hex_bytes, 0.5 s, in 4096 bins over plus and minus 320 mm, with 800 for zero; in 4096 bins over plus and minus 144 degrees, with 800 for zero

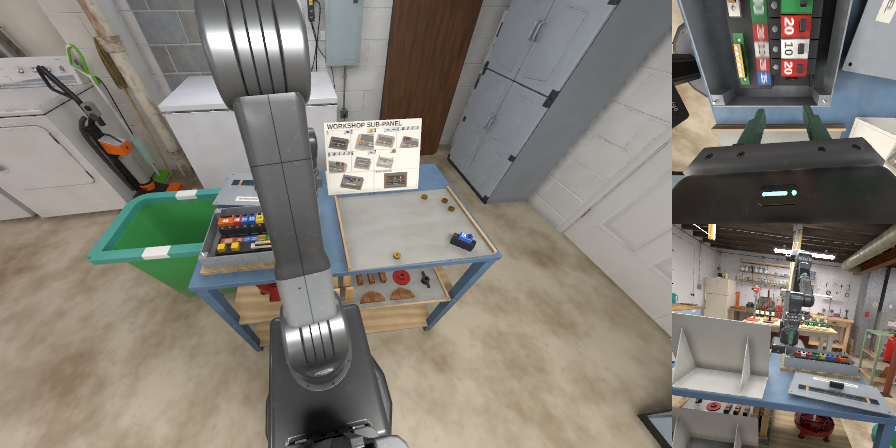R -89 527 574, 0 100 0, -21 0 98, 53. Camera 667, 0 74 67, 100 0 0

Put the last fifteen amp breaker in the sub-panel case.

4C06C08018017FE759840
